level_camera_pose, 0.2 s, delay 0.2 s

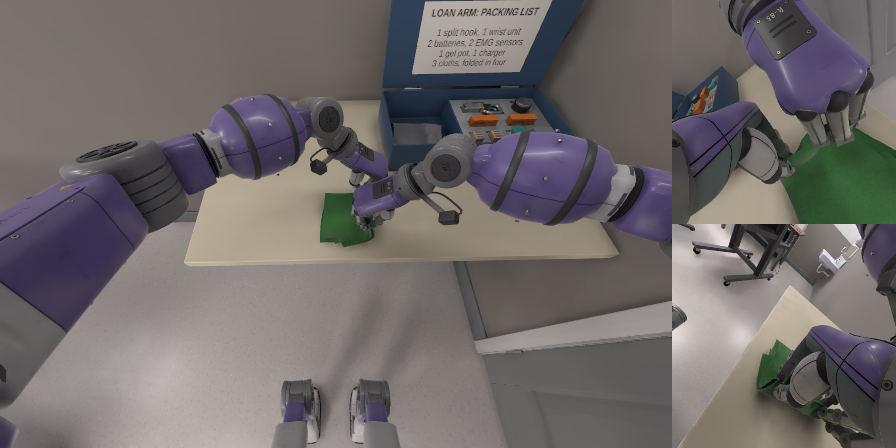R 71 483 278, 0 100 7, -100 0 1, 1, tips 14 35 124, 20 53 126, 4 49 126, -13 47 122. L 72 486 363, 0 100 0, -100 0 1, 0, tips 14 -34 125, 19 -49 125, 4 -49 124, -13 -47 121. Base. Head 0 60. Camera 1288, 0 87 50, 100 0 0
R518621319500600507400500501001t500500500i500500500m500500500r500500500 L518622341500600500400500501000t500500500i500500500m500500500r500500500 B500500500 E500500

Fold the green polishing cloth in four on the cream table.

R522624320500600507400500501000t503518494i500488495m501494496 L522624341t503480493i500511495m501503499
